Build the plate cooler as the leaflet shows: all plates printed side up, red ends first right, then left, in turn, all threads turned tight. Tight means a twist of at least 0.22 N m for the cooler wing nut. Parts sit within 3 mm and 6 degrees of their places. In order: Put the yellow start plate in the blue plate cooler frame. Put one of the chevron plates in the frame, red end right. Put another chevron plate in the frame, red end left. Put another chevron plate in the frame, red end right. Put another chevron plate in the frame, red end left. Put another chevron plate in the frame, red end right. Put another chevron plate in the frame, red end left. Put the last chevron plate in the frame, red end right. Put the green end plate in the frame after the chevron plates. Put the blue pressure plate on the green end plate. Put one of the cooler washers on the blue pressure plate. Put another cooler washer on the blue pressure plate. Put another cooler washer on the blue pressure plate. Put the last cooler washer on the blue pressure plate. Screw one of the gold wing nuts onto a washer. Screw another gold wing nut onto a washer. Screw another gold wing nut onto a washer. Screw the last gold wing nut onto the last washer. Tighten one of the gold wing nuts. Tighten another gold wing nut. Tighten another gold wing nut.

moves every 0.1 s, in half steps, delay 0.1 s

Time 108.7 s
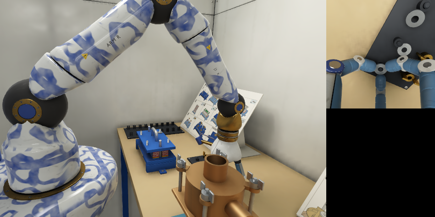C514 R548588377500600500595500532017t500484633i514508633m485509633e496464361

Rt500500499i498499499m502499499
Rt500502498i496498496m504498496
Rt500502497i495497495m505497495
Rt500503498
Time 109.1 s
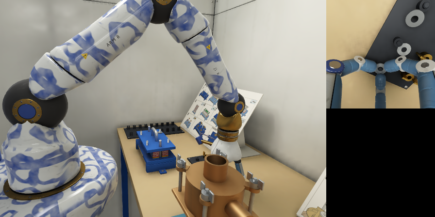C514 R548587377500600500595500532015t500484633i513507633m486508633e496464361

R500496500i495498497m505497497
R500490500m505498497
R492470507
R480440516
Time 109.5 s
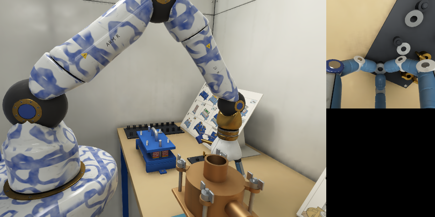C514 R548586378499600500595500532016t500484632i513507633m486508633e496464361

R464428532
R443440546
R429454561
R417458571
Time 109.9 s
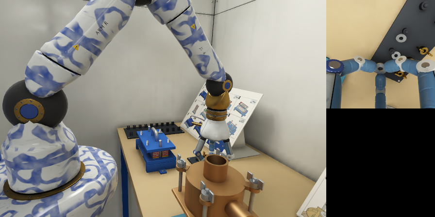C514 R538573385500600500595500532015t500484632i513507633m486508633e486455362

R412460576
R410460577
R414462574
R420466568
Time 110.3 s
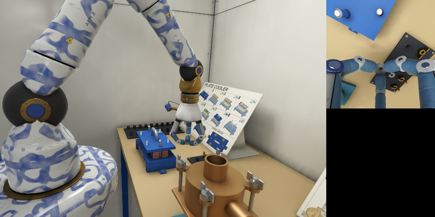C514 R520564401500600500595500532015t500484632i513507633m486508633e472447367

R433480556
R452500542
R472514525
R489516512
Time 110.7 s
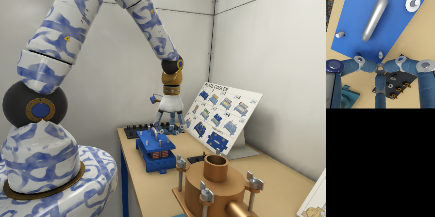C514 R507562412500600500595500532015t500484632i513507633m486508633e464444369

R497512503
hold
hold
hold
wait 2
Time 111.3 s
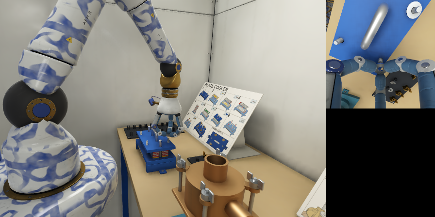C514 R506564413499600500595501532015t500484632i513507633m486508633e465445371

R502498499
hold
hold
R500500500
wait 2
R500502500
R500504500i495497497m504497497
R498508501
R498510501
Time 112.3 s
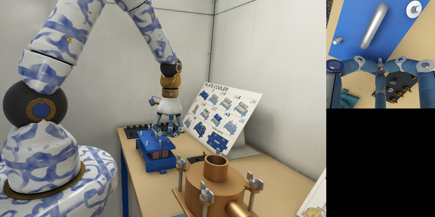C514 R506564413500600500595501532015t500484632i513507633m486508633e465445371

R500512500
R500512500
R499516498
R500518500
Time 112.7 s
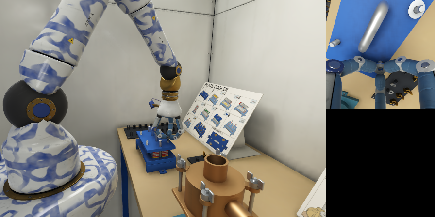C514 R506567413499600500595501532015t500484633i513507633m486508633e466446372

R500518500
R500514500
R500508500
hold
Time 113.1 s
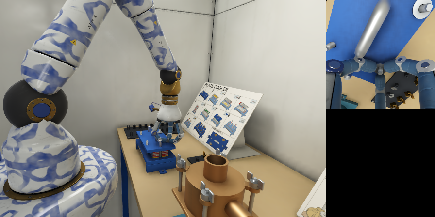C514 R506570413499600500595501532015t500484633i513507633m486508633e468448374

hold
Rt500502499i497498498m503498498
Rt500501499i499499499m501499499
Rt500499500i501500500m499500500
Rt500498500i501501500m499501500
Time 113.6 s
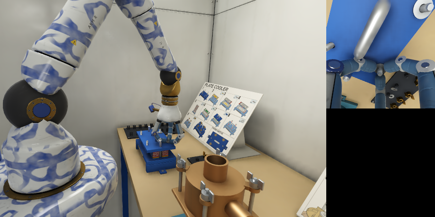C514 R506571413500600500595500532016t500484633i513507633m486507633e468448374

Rt500497500i502501500m498501500
Rt500494500i506504500m495503500
Rt500489501i510506500m491506500
Rt500489500i512507500m489507500
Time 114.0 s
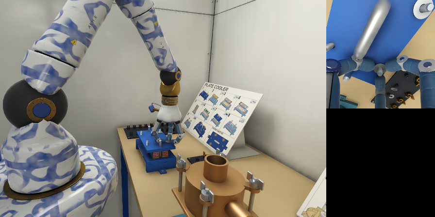C514 R506571413500600500595500532024t500479633i517509633m483509633e468448374

hold
Rt500495500i505503500
Rt500498500
R500498500
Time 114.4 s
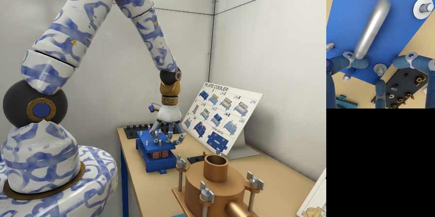C514 R506571413500600500595500532046t500469633i527515633m473515633e468448374

R500494500t500501500
R499472498t500501500
R501452498500502500500
R512444492500510500500
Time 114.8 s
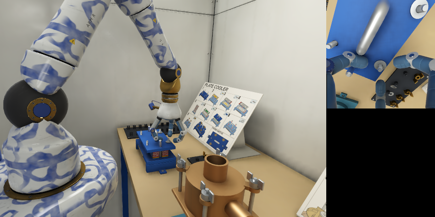C514 R506567413500600500595500532046t500469633i527515633m473515633e467447372

R531454484500520500500
R553494474500532500500
R573536464501546502500
R587562457499556502500
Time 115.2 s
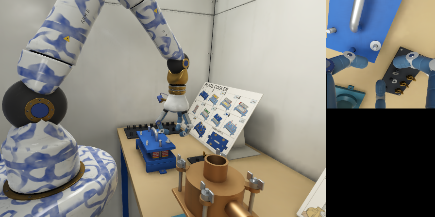C514 R514562409500600500599500514046t500469633i527515633m473515633e465445369

R593568453500558500500
R587566455499556498500
R574560461499548498500
R553552474499534498500
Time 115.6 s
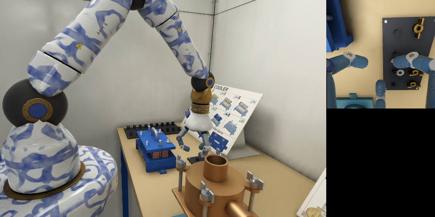C514 R533576399498600500596502473046t500469633i527515633m473515633e480454373

R533546484501522496500
R514528492
R505510496499502498500
R500500500500500500500
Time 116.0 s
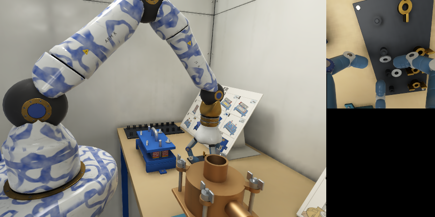C514 R539583396499600500592501461046t500469633i527515633m473515633e487461375

hold
hold
R500508500
R501518502
R501524502
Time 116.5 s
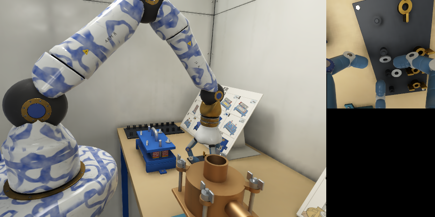C514 R539584396499600500592501460046t500469633i527515633m473515633e488462376

R498524501
R499520498
R500514500
hold
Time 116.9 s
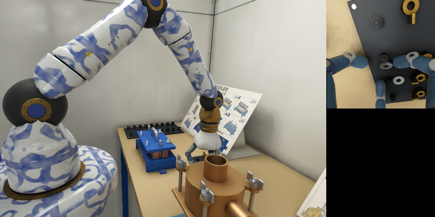C514 R539589396499600500592501461046t500469633i527515633m473515633e490464377

hold
hold
hold
Rt500504500i495497500m505497500
Rt500510500i491495500m509495500
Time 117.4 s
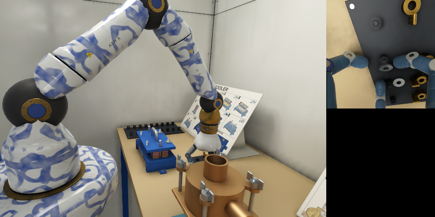C514 R539590397499600500592501461046t500469633i527515633m473515633e490465377

Rt500500499i497499499m503499499
Rt500506497i490495495m510495495
Rt500503500i497498500m503498500
Rt500504501i497498501m503498501
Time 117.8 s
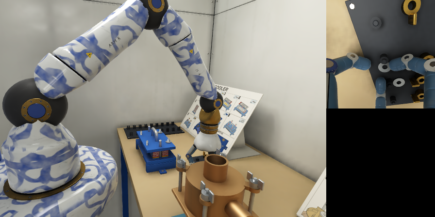C514 R539590397499600500592501461029t500475631i519511630m481511630e490465377

Rt500502501
Rt500502498i496498498m504498498
Rt500507495i489494493m511494493
Rt500510495i486492491m514492491
Rt500499503i504502503m496502503
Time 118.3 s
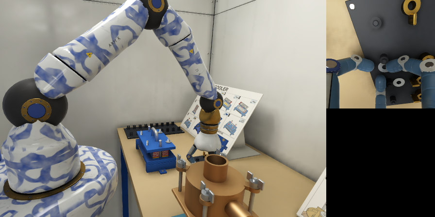C514 R539590397499600500592501461019t500480630i514508630m486508630e490465377

Rt500495504
Rt500494504
R499502498
hold
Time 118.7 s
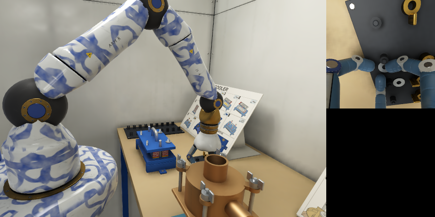C514 R539590397499600500592501461022t500480632i516509632m484509632e490465377

R500502500
Ri502502502
hold
Ri503502502
hold
Ri503502503
Rt500495500i509505503m495503500
R500498500t500491500i513508502m493504500
R500496500i514508502
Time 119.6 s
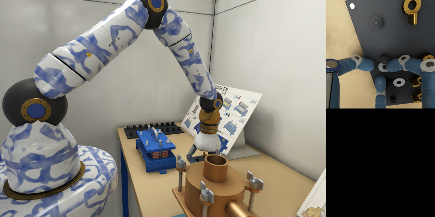C514 R539590397499600500592501461026t500479633i517510632m481511633e490465377

R500496500t500496500i511507502
R502498499500502500500i502501500m498501500
Ri496498499
R500502500500502500500i495497499
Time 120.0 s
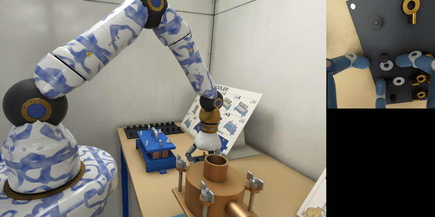C514 R539589396499600500592501460046t500471633i531518634m475514633e490464377

R500504500500502500500
R500506500
R500506500
hold
